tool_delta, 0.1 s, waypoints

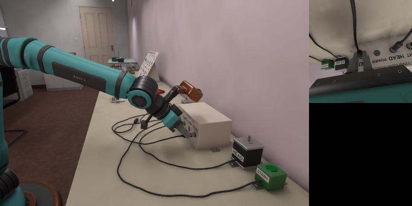R 111 310 576, 67 73 15, -21 0 98, 14. Camera 369, 0 32 95, 100 1 0

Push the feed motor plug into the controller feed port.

R490501510500496500486
